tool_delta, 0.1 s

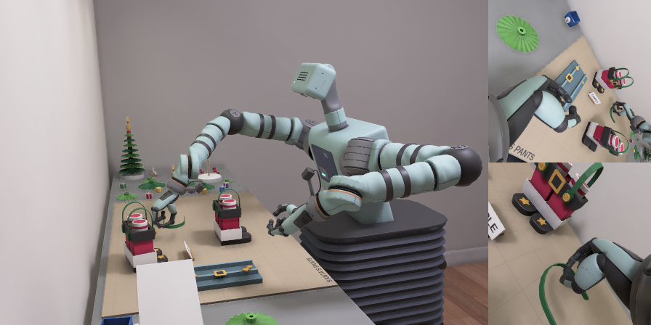R -260 490 1432, 0 100 0, -86 0 -50, 0, tips 15 32 90, 16 42 91, 5 38 53. L 54 373 1141, -57 10 82, 50 -75 44, 2, tips 15 -28 91, 15 -50 92, 6 -36 63. Base. Camera 539, -1 20 98, 100 3 0

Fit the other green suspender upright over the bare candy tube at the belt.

R500500498500500500501t501505497i501495497m500500500 L500500500500500500499t500500500i500500500m500500500 B500500500
